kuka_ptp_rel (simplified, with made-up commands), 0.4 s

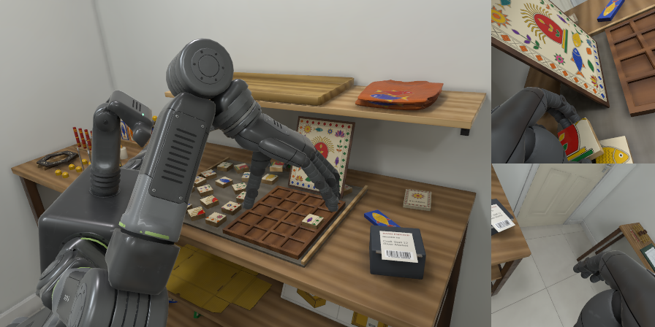R joints 139 47 -63 84 -95 115 -144, 490 -290 1174, 0 0 -100, 100 0 0, 96, tips 15 -12 123, 21 106 124, 4 106 125, -13 107 122, -28 104 102. L joints 128 85 -102 81 110 -68 -20, 517 517 869, -3 -14 -99, -96 29 -1, 44, tips 15 -17 124, 24 -75 125, 7 -75 125, -10 -41 57, -21 -40 52. Torso joints 125. Base. Camera 454 -778 1450, -4 91 -40, 100 1 -9

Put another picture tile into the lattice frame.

R: PTP_REL {A1 -0.08, A2 -0.08, A3 -0.07, A4 -0.14, A5 -0.08, A6 -0.09, A7 -0.09}
L: PTP_REL {A1 -1.21, A2 7.53, A3 4.20, A4 33.87, A5 -29.77, A6 2.53, A7 48.56}
L: GRIP(29.0)
L: SET_ring({ring_x -0.4, ring_y -0.7, ring_z -1.0})
L: SET_little({little_x -0.4, little_y -1.0, little_z -0.8})
